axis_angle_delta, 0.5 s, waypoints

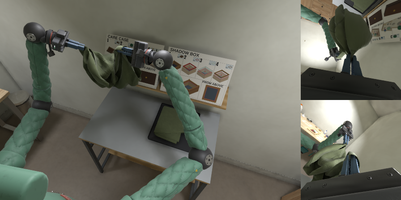R 746 -73 1577, 9 100 -2, 52 -3 85, 2. L 737 133 1553, 30 -88 -37, 95 32 0, 5. Base. Camera 86 -432 2101, 61 20 -77, 31 -95 1

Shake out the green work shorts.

right position: 0.3 1.6 2.9; rotation: -0.58 -0.82 0.01 14.9; gripper: 0.0
left position: 0.0 1.3 -2.5; rotation: -0.92 -0.34 -0.19 2.0; gripper: 0.4
base: 0.0 0.0 0.0
